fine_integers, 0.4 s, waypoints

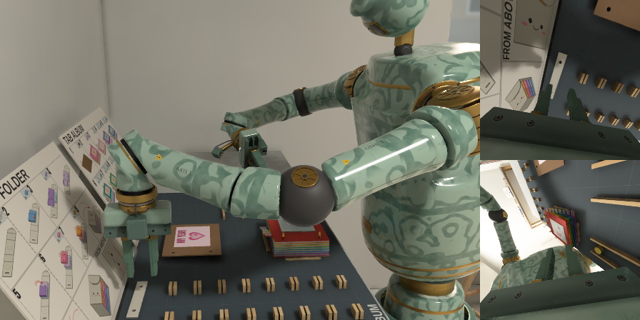R 381 -178 905, -30 84 -45, 0 -47 -88, 22. L 644 222 854, -1 -2 -100, -100 -5 1, 30. Base. Camera 521 1000 1266, -6 -96 -26, -100 7 0
38107,-17787,90487,-20457,-1891,3097,2190,64407,22230,85401,22672,-21470,93,2990,0,0,0

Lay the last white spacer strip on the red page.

38078,-17741,90504,-20448,-1895,3096,2190,65827,21718,79866,21872,-22428,249,2990,0,-9,-4
